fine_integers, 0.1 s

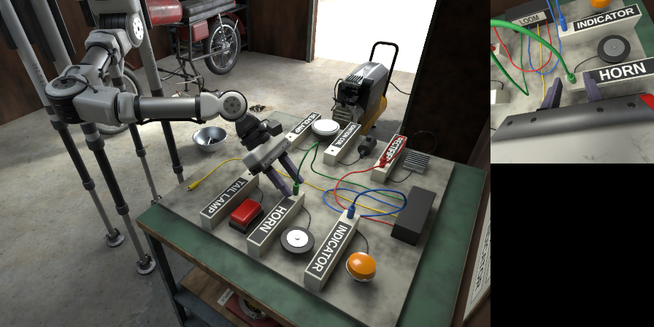R 899 -99 76, 70 1 -71, 1 -100 0, 40. Base. Camera 1157 -576 558, -50 61 -61, 80 60 -6
89926,-9873,7645,-29011,-56,-11899,4027,0,0,0

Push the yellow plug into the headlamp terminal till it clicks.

89251,-9896,8613,-29078,-457,-11555,4027,-1,-11,0
